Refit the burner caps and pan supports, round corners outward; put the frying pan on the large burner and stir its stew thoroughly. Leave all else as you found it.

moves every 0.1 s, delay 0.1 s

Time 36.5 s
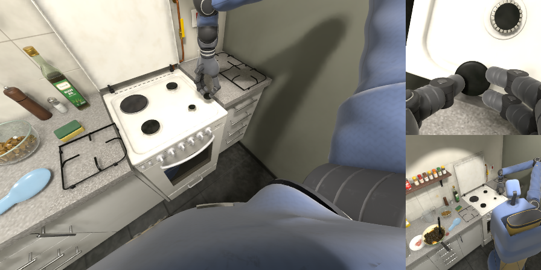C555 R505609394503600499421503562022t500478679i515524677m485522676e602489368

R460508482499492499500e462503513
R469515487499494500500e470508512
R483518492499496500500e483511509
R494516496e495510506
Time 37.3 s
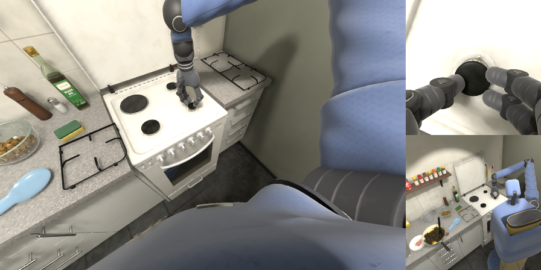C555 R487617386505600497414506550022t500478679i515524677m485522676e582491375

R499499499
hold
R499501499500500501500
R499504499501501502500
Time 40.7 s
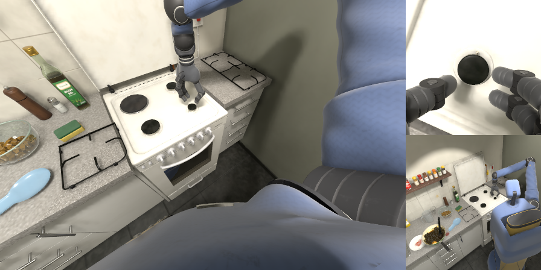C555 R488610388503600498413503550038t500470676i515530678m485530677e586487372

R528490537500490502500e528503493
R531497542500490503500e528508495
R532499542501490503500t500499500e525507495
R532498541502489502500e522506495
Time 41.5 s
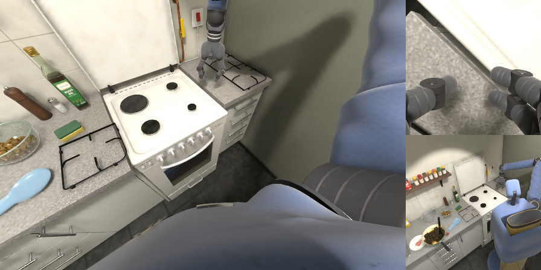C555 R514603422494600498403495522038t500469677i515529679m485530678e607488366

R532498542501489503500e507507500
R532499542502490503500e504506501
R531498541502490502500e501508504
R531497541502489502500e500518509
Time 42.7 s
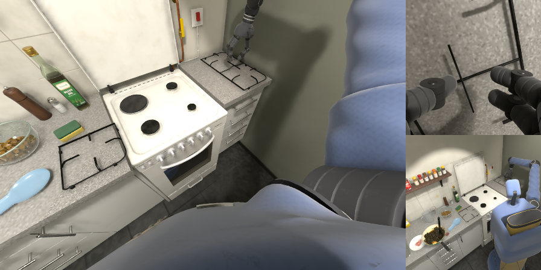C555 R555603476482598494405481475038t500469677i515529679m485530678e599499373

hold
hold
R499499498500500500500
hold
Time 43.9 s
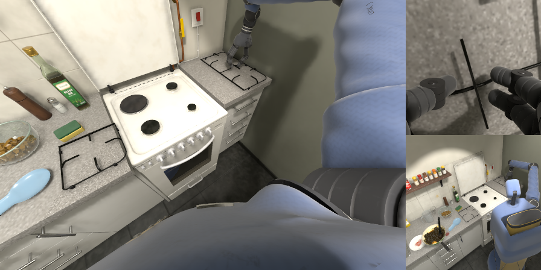C555 R557617478483598494405482473038t500469677i515529679m485530678e600509376

R499499498
hold
hold
Rt500515499i500488499m500489499
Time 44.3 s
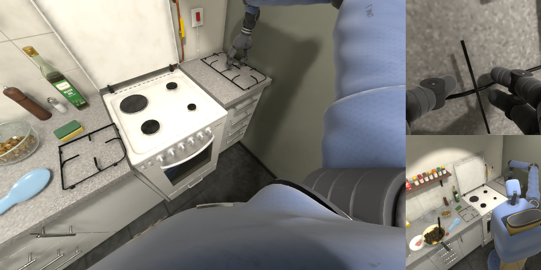C555 R557618478483598494406482473038t500469677i515529679m485530678e600510376

Rt500522494i500483495m500483495
Rt500522493i500483494m500483494
Rt500521491i500483493m500483493
Rt500519492i500484493m500484493
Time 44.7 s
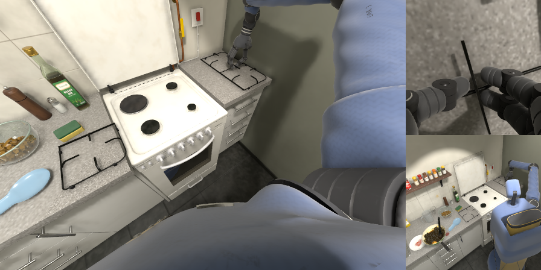C555 R557618478483598494405482473007t500487673i515515675m485518676e600510376

Rt500517493i500485492m500484493
Ri500485492
Rm500483493
Ri500485492
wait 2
R499488497500499501500
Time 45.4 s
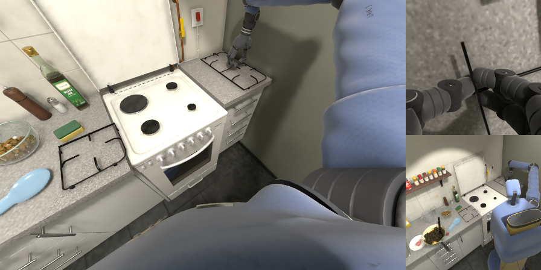C555 R557618478483598494405482473000t500491672i515508672m485517675e600510376

R499479494501497503500
R497469486501496504500
R496462477501497503500
R488468465501498502500
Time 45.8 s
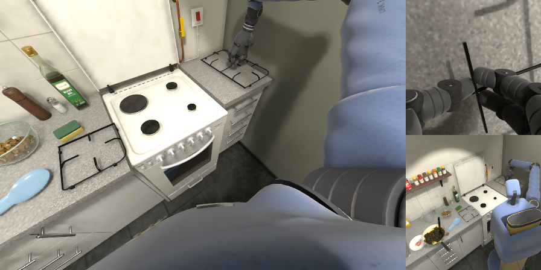C555 R556612475480598495407480469000t500490673i515508672m485517675e605506373

R480479456e527491484
R469489458e517496490
R461494463e506500497
R456497465e500502501
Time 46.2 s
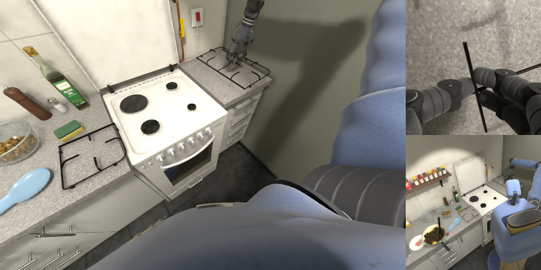C555 R547603459479598496408479467000t500490673i515508672m485517675e617501366

R454497466e497502503
R455496467e495502504
R456496467e493502504
R456497467e491502505
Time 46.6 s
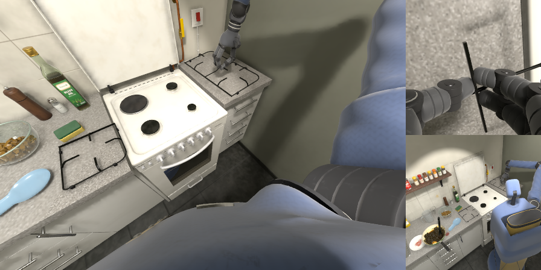C555 R528603445480598496408480467000t500490673i515508672m485517675e616500366

R456496467e489501506
R455496467e487502507
R455497467e485502508
R455497467e483501508
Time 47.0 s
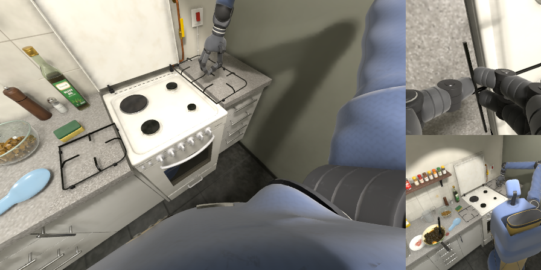C555 R508602431480598495408480467000t500490673i515508672m485517675e611499368

R456496467e481500508
R456497467e480502509
R458500469e479503509
R463507474e480507510
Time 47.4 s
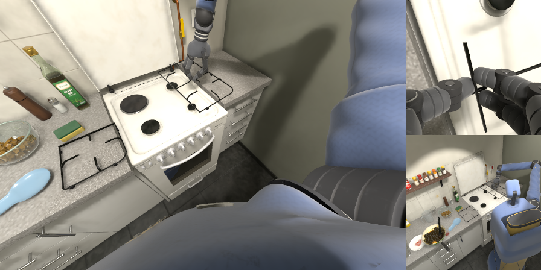C555 R488603417480598495408479467000t500490673i515508672m485516675e602498372

R471513480e483511510
R480513488e489511508
R488511493e495509505
R495504496e499508503
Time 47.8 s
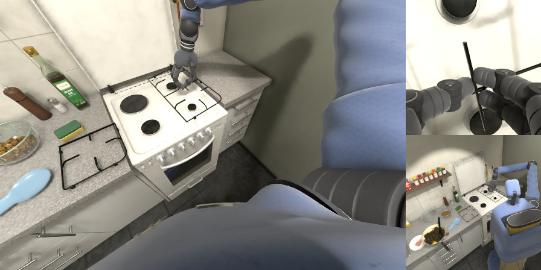C555 R475609408480598495408479467000t500490673i515508672m485516675e593501376

Re502505501
hold
R500497499500500501500
R499499499500500502500
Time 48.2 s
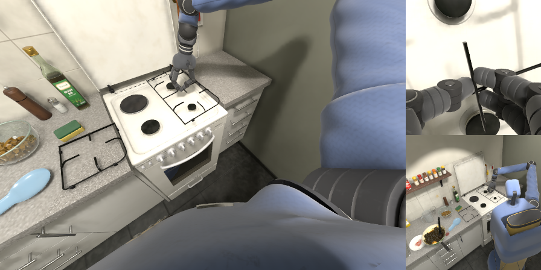C555 R474610407479598495408479467000t500490673i515508672m485516675e592502377

R499506499499501504500
R500513499499502506500
R500516499500502506500e514518501
R499515499500501504500
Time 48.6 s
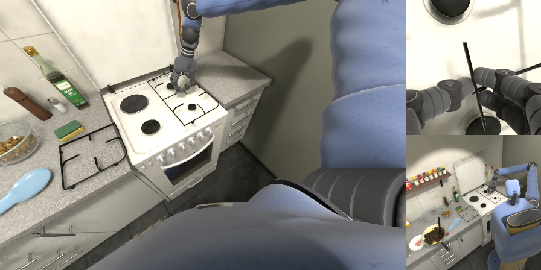C555 R474614407474597494409474469000t500490673i515508672m485516675e596507377

R498511498
R498507498
R499505498
R499504498500500501500
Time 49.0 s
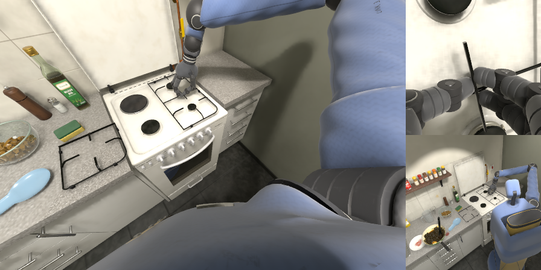C555 R473621407472596494409471469000t500490673i515508672m485516675e598511378

hold
hold
R499501498t500508496i500492496m500492497
Rt500499500i500499500m500499500
Rt500498500i500501500m500501500
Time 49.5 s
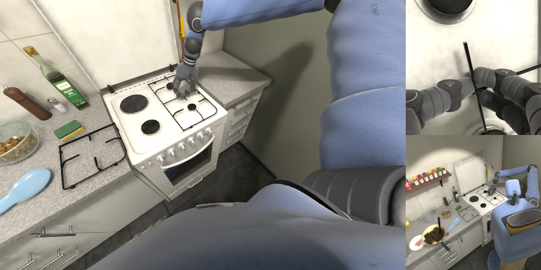C555 R473622407471595494409471469000t500490673i515508672m485517675e598512378

R500500499t500497500i500503500m500503500
R500500499t500497500i500504500m500504500
Rt500488502i500511502m500510501
Rt500480503i500515504m500515502
Rt500478503i500515504m500512502
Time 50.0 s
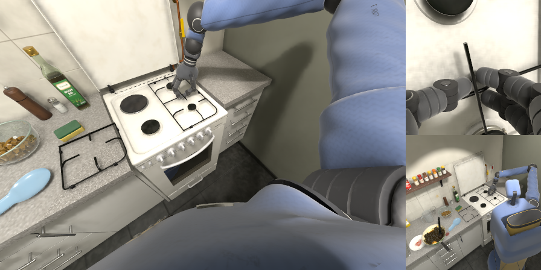C555 R473623407471595494410470469010t500485673i515513673m485522676e598513378

Rt500489502i500510503m500504501
Ri500506502
hold
Rt500497502i500502501
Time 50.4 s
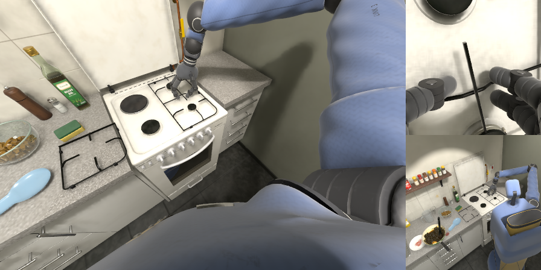C555 R473622408471595494410470469038t500469676i515529678m485531678e598512378

hold
Rt500496502i500501500
hold
R499496499t500503501i500496500m500496501
R499486499t500504500
R496473495501498500500m500495500
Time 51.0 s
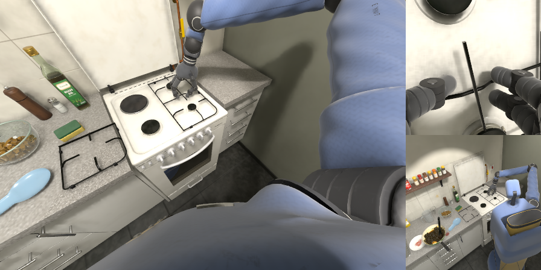C555 R473621407471595494409471469037t500469677i515528678m485529678e598512378

R490463489501495500500t500505498i500497499m500497499e495478495
R481467480502491500500t500501500i500499500m500498500
R471480471503486499500
R466492467503482499500
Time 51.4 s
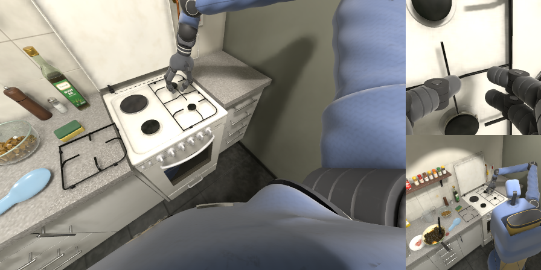C555 R467608401471596494413471459029t500474676i515525678m485526678e595504377

R465498466503482500500e468492505
R465498465503482500500e468491504
R465496464504482500500e466492504
R465496464504482500500e465493503
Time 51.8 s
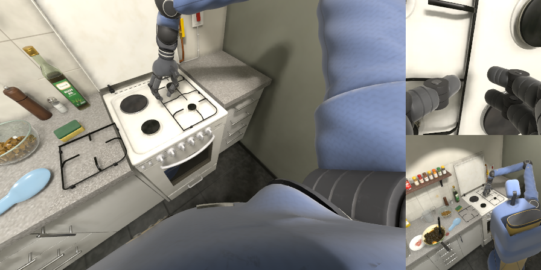C555 R451607386474596491428475435030t500473677i515526678m485525678e581499378

R465497465503482500500e464492502
R465497465503482500500e462492500
R465497465503482501500e462492499
R465498465503482501500
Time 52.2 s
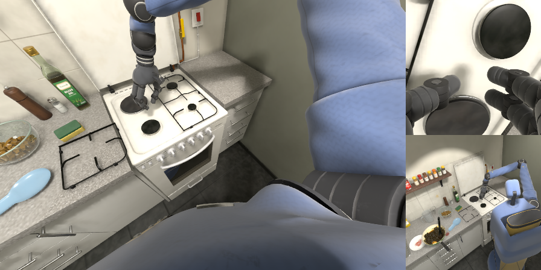C555 R436606371477597490449479416030t500473677i515526678m485525678e563494379

R465497465504482500500
R465497465504482500500
R465497465503482500500e458492492
R465497465503482500500e458491490
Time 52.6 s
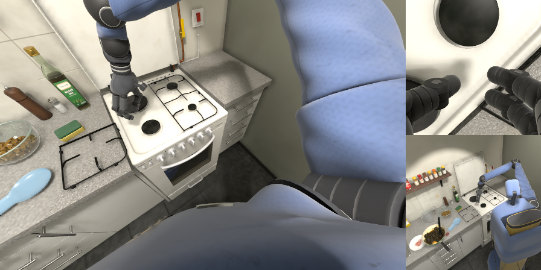C555 R421605356480597489475484405030t500473677i515526678m485525678e544490377

R466497465504482500500e457492488
R466497465504482501500e457493487
R465497465503482501500e457493485
R464497464503482500500e456492482
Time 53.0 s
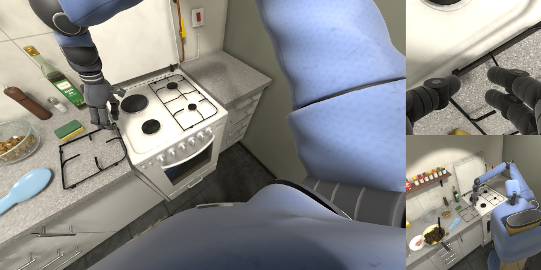C555 R405604341483598489503490401030t500473677i515526678m485525678e524485371

R465498465504482500500e456493480
R466497465504482500500e457494479
R466497465503482501500e459494477
R466498465503482501500
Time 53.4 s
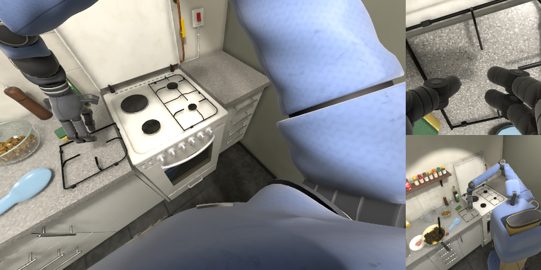C555 R390603326487599490531495405030t500473677i515526678m485525678e504481362

R467498466504483500500
R471498471503486500500
R479498478502489501500
R489498487501493501500
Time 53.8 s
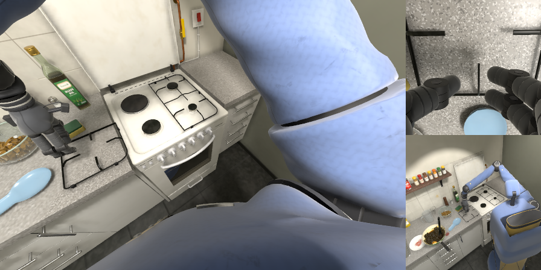C555 R376603313489599492553499415030t500473677i515526678m485525678e486478350

R496498495
hold
R501499499
hold
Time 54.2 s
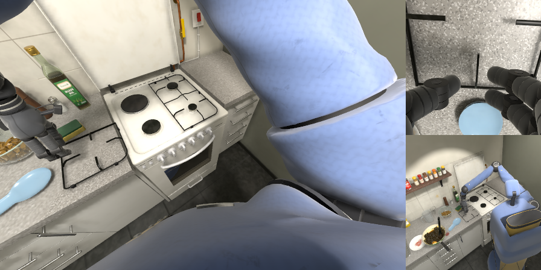C555 R374603311489599492556500417030t500473677i515526678m485525678e483478347

hold
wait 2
R501498500
hold
hold
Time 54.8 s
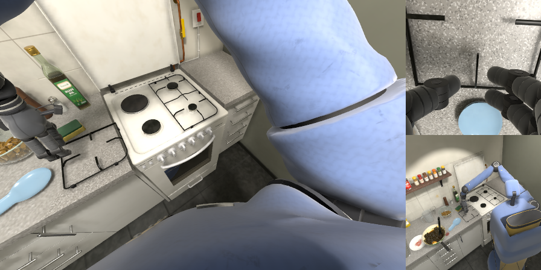C555 R374602311489599492556500417030t500473677i515526678m485525678e483478347

hold
R501507497
R502516495
R502524495e494513504
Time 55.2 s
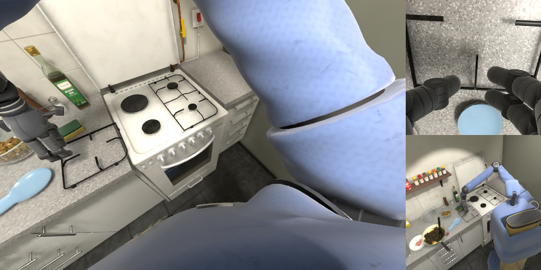C555 R375605310489599492556500417030t500473677i515526678m485525678e483478348

R501527497e493514504
R501522498
R501515498500500501500
R501508498
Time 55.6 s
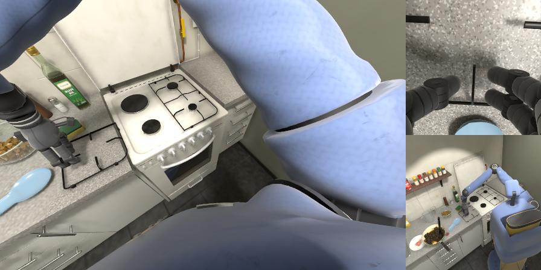C555 R375615309489599492556500417030t500473677i515526678m485525678e480484349

hold
hold
Rt500504500i500496500m500495500
Rt500505500i500495500m500494500
Rt500505500i500495500m500494500
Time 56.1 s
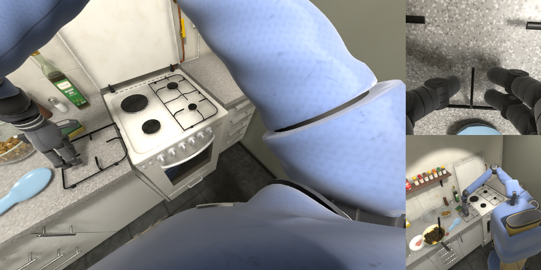C555 R375617309488599492556500417026t500475677i515524678m485523678e479485350

Rt500505500i500495500m500494500
Rt500505500i500495500m500494500
Rt500505500i500495500m500494500
Rt500505500i500495500m500494500
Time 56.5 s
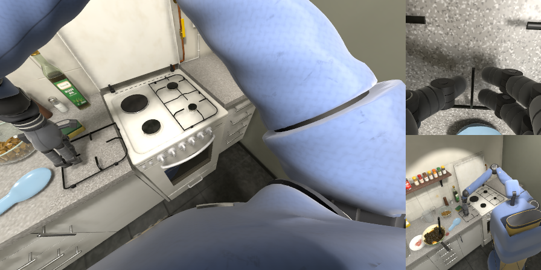C555 R375617309488599492556500417013t500481677i515518678m485516678e479485350

Rt500505500i500495500m500494500
Rt500505500i500495500m500494500
Rt500505500i500495500m500495500
Rt500500499i500495500m500499499
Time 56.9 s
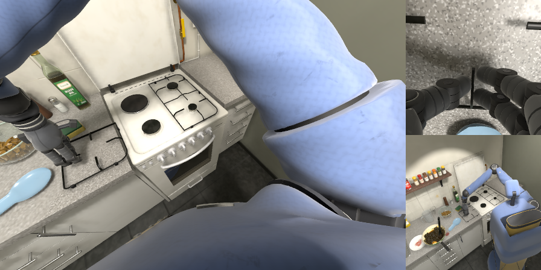C555 R375617309488599492556500417002t500487677i515512678m485510679e479485350

Rt500502499i500499499m500497498
Rt500511496i500494497m500490496
Rt500520491i500488494m500483493
Rt500525487i500483492m500479490
Ri500483492m500479490
Rm500479490
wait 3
Re501510507
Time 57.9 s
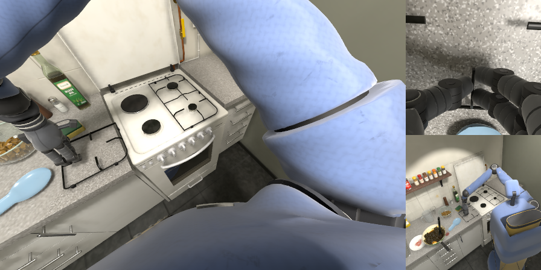C555 R375617309488599492556500417000t500489676i515509677m485509678e479485350

Re501519512
Re501521513
R501497500e500518510
R501491500503500497500e495502497
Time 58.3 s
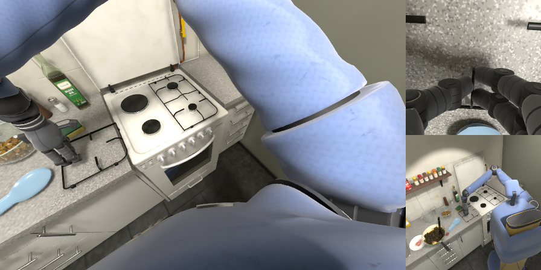C555 R375617309488599492556500417000t500489676i515509677m485509678e480492354

R502483500505499494500e488485482
R506473502506497491500e487472473
R512466506507497489500
R520471515505503492500
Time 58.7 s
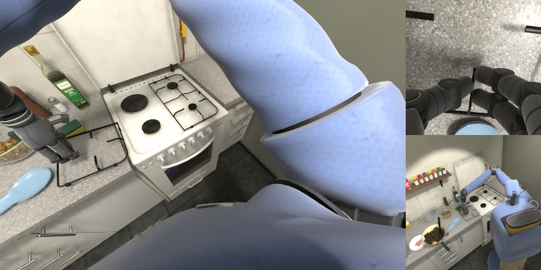C555 R377610310496600497558500419000t500489676i515510678m485507677e477486348

R527481523502509497500i500481491m500482492
R528489526501513499500e524491513
R523494522501516499500e519492509
R518497518501518499500i500488494m500481491e517498511
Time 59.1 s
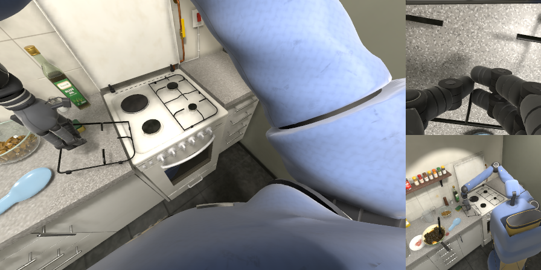C555 R387602319503600501549499413000t500489676i515506676m485508678e484479349

R516498517500518499500e517504514
R516499518500518499500e517506515
R516499519501518500500e517506514
R518499519501518499500i500490495m500478490e518505514
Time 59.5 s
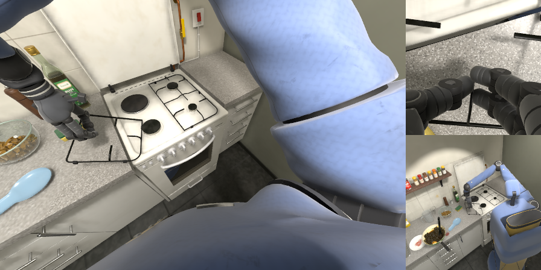C555 R394601328503600500523499403000t500490676i515505676m485509678e492479355

R518499519501518499500i500488494m500482491
R516500517500517500500i500487494m500484492
R515500517500517500500
R515499518500518500500
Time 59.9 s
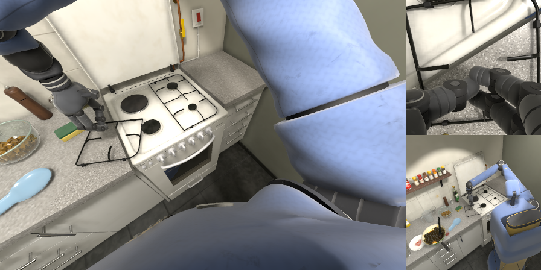C555 R402602336503600499496499400000t500496673i515504675m485504677e500482361

R515499517500518500500t500517491e518505511
R516499518500517500500e517496505
R516499518501517500500t500515492i500489495m500485493e516490501
R515498517501518500500t500509495i500493497m500490495e517495504
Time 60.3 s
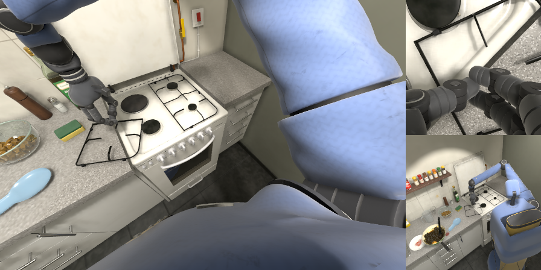C555 R409602345503600498468499405000t500496673i515504675m485504677e509482365

R515499517500518500500t500504498i500498499m500495497e518503508
R515499518500517500500t500498500i500502501m500499499
R515499518500518500500t500495502i500505502m500502501
R516499518500518500500
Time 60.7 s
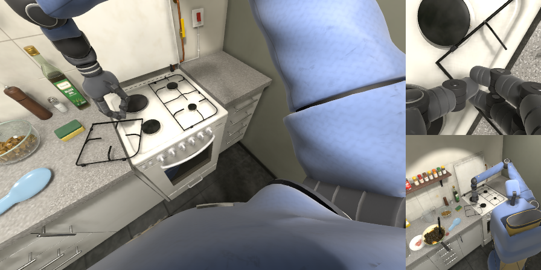C555 R416602353502600498444499417000t500494674i515505676m485505677e518482368

R517501518500517499500t500497501m500501500
R518506520500515499500t500502499i500499500m500498499
R518511520500512500500t500511494i500491496m500491495
R515512515500507500500t500520489i500484492m500484492e514509508
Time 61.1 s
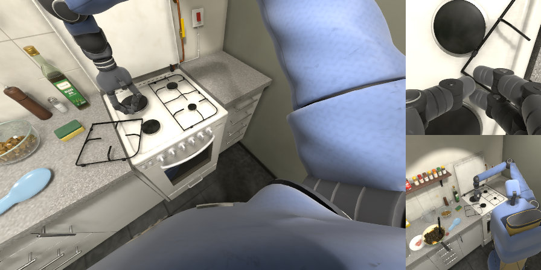C555 R424603362502600497424499435000t500491675i515509677m485506678e527486372

R510510509t500517490i500486493
R503505503t500510495i500492497m500491496
R500501500t500504498i500497499m500496498
Rt500498501i500502501m500501500
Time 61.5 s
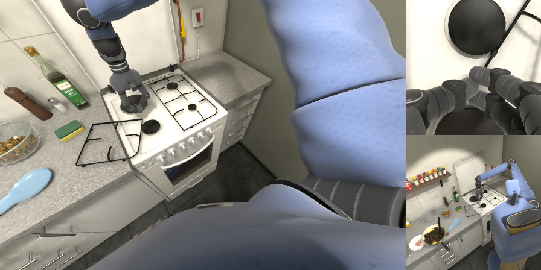C555 R429608367501600496420499440000t500495673i515505675m485504676e531489375

Rt500495502i500504502m500503501
hold
R493497493t500493501i500506501m500506501
R485495486t500486502i500512501m500514502
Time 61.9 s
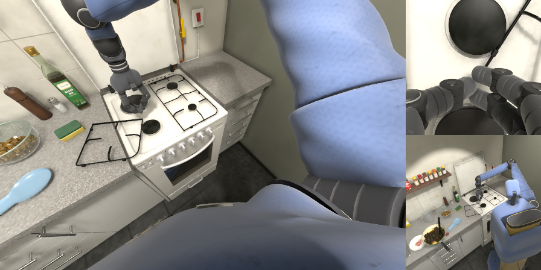C555 R429608367501600497420499439000t500491675i515508677m485506677e531489375

R475493478t500483501i500517500m500519501
R467492471t500486501m500516500
R464492468501499500500e464496487
R464491468501496501500m500504500e465495486
